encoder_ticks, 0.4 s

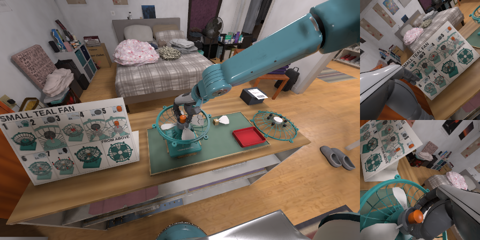R joints 139 30 -142 116 73 -26 62, 506 -123 191, -1 -1 -100, 84 54 -2, 32, tips 15 24 124, 24 71 126, 7 70 126. L joints -5 64 69 138 89 -111 24, 300 427 317, 0 0 -100, -100 0 0, 96, tips 15 12 123, 21 -106 124, 4 -106 125. Torso joints 272. Base. Head -14 46. Camera 160 -19 548, 68 -17 -72, -25 -97 0
3634,2391,427,3367,2884,1757,2752,32,15,24,124,24,71,126,7,70,126,1988,2773,2829,3614,3065,780,2326,96,15,12,123,21,-106,124,4,-106,125,272,0,0,2048,1885,2569

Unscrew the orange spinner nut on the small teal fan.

3522,2352,618,3390,2794,1306,3259,32,15,23,124,24,71,126,7,70,126,1989,2774,2830,3612,3066,779,2325,96,15,12,123,21,-106,124,4,-106,125,271,0,0,2048,1885,2569
